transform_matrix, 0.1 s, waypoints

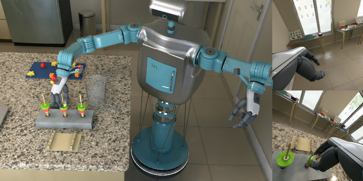R 667 -237 129, -2 14 -99, 100 10 0, 22, tips 15 26 125, 21 62 126, 4 64 125. L 456 509 291, 34 -37 -87, -73 -68 0, 14, tips 15 -27 124, 15 -67 125, 7 -44 74. Base. Camera 1266 604 991, -65 -44 -62, -59 81 4
right matrix: -0.096 0.995 -0.015 0.667 0.986 0.097 0.138 -0.237 0.139 -0.002 -0.990 0.129; gripper: 0.022; thumb: 0.015 0.026 0.125; index: 0.021 0.062 0.126; middle: 0.004 0.064 0.125
left matrix: 0.590 -0.734 0.337 0.456 -0.636 -0.679 -0.367 0.509 0.498 0.002 -0.867 0.291; gripper: 0.014; thumb: 0.015 -0.027 0.124; index: 0.015 -0.067 0.125; middle: 0.007 -0.044 0.074
base: 0.000 0.000 0.000

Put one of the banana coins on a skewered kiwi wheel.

right matrix: -0.096 0.995 -0.015 0.667 0.986 0.097 0.138 -0.237 0.139 -0.002 -0.990 0.133; gripper: 0.023; index: 0.021 0.063 0.125; middle: 0.004 0.065 0.125
left matrix: 0.588 -0.734 0.340 0.456 -0.635 -0.679 -0.368 0.509 0.501 0.000 -0.866 0.291; index: 0.016 -0.066 0.125; middle: 0.006 -0.044 0.074
base: 0.000 -0.001 0.001
